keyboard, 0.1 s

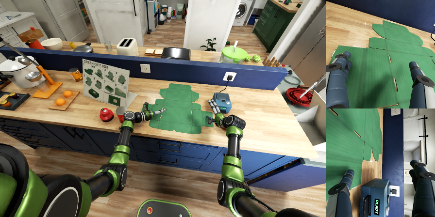R 323 718 589, -31 23 92, -7 -97 22, 126, tips 0 -71 147, 12 74 147, -12 74 147. L -59 761 633, 37 48 80, 93 -22 -30, 126, tips 0 75 145, 12 -74 147, -12 -74 147. Base. Head 8 50. Camera 1711, 0 77 64, 100 0 0

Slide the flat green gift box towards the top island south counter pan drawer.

R> a1 s9 thumb 0 -2 0 L> a2 s10
